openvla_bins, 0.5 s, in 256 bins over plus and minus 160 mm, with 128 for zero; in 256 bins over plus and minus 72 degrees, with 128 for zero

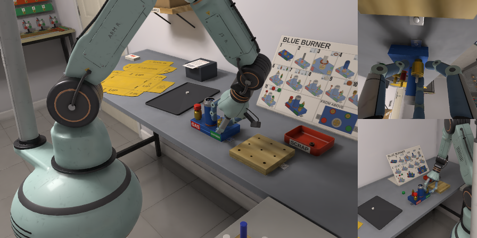R 141 13 997, -21 54 81, -97 1 -26, 39, tips 0 -28 146, 22 15 146, -20 20 146. Base. Camera 1404, -9 -88 -46

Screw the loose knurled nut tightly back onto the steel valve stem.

128 128 128 149 74 47 75 128 128 128 128 128 129 128 123 129 128 128 128
